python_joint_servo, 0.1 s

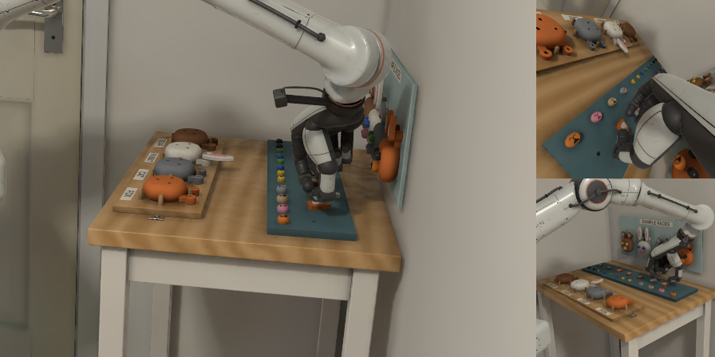R joints 36 57 54 3 103 -161, 661 -292 20, 11 -1 -99, 12 99 0, 15, tips 24 41 155, 24 93 157, 9 62 105, -14 57 94, -30 56 84. Torso joints 435. Base. Camera 6 -1567 460, 39 88 -28, 92 -38 8
arm.servo_j([0.633, 0.993, 0.943, 0.044, 1.797, -2.817])
arm.gripper.move(0.015)
arm.move_thumb(0.024, 0.041, 0.155)
arm.move_index(0.024, 0.093, 0.157)
arm.move_middle(0.009, 0.062, 0.105)
arm.move_ring(-0.014, 0.057, 0.094)
arm.move_little(-0.030, 0.056, 0.084)
torso.move(0.435)
base.move(0.000, 0.000, 0.000)

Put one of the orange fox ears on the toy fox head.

arm.servo_j([0.622, 1.023, 0.912, 0.018, 1.827, -2.858])
arm.move_index(0.024, 0.092, 0.156)
arm.move_middle(0.008, 0.061, 0.105)
arm.move_ring(-0.014, 0.058, 0.093)
